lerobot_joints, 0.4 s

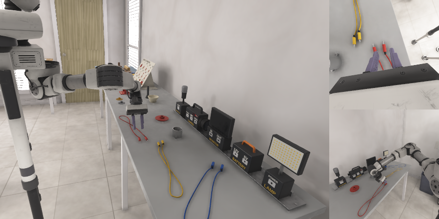R joints 63 106 -105 119 -94 102 163, 626 -168 66, -17 -53 -83, -94 33 -1, 31. Torso joints 686. Base. Camera 142 -1022 540, 57 74 -35, 81 -59 7
{"j1.pos": 63.1, "j2.pos": 105.5, "j3.pos": -105.1, "j4.pos": 118.5, "j5.pos": -94.0, "j6.pos": 101.5, "j7.pos": 162.7, "grip.pos": 28, "t1.pos": 685.8, "forward.pos": 0.0, "left.pos": 0.0, "turn_left.pos": 0.0}

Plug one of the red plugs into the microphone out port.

{"j1.pos": 63.3, "j2.pos": 104.8, "j3.pos": -106.1, "j4.pos": 118.1, "j5.pos": -94.8, "j6.pos": 101.0, "j7.pos": 162.9, "grip.pos": 28, "t1.pos": 685.8, "forward.pos": 0.1, "left.pos": -0.1, "turn_left.pos": 0.0}
